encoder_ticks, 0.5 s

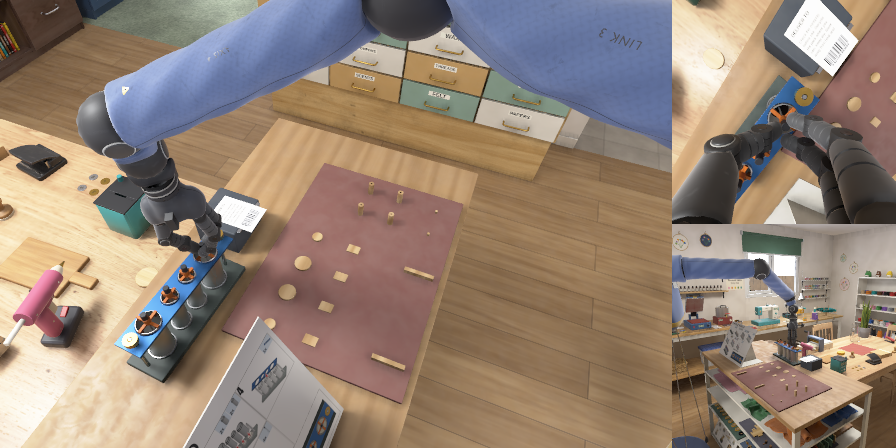R joints 94 3 -127 59 -67 20 -83, 932 -34 156, -4 -13 -99, -63 -77 13, 0, tips 0 -13 177, 15 13 179, -15 6 177. Torso joints 946. Base. Camera 366 212 909, 41 -49 -77, -75 -66 2
3118,2079,600,2718,1284,2270,1106,0,0,-13,177,15,13,179,-15,6,177,946,0,0,2048

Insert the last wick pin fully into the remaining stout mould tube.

3118,2078,600,2717,1284,2271,1106,7,0,-17,177,15,17,179,-15,10,177,946,0,0,2048
